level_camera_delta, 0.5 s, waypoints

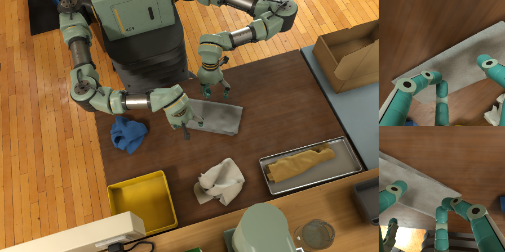R -99 1042 498, 4 98 17, -97 0 23, 37, tips 0 -63 147, 7 4 147, -8 4 147. L 0 1073 630, -4 98 -18, 97 0 -22, 37, tips 0 63 147, 8 -4 147, -7 -4 147. Base. Camera 1953, -7 91 42, 100 7 0

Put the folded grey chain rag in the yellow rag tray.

R542558535502500500499t500500500i500500500m500500500 L474531493497500501499t500500500i499500500m500500500 B500500500
